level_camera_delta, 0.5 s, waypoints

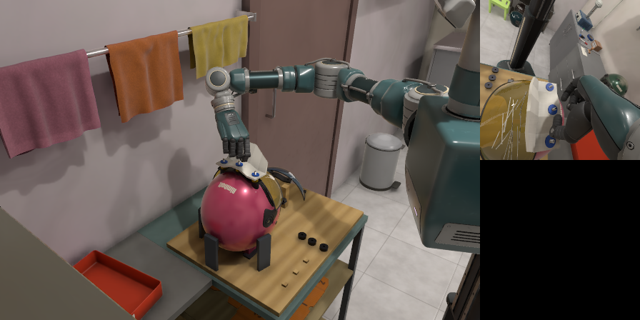R -6 544 957, -1 100 0, 44 0 -90, 16, tips 17 25 107, 17 69 108, 6 43 74, -10 40 66, -22 39 60. Base. Camera 1639, 0 50 87, 100 0 0

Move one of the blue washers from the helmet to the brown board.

R500526500500499500501t500500500i499500500m500500500r500501500l500500500 B500500500
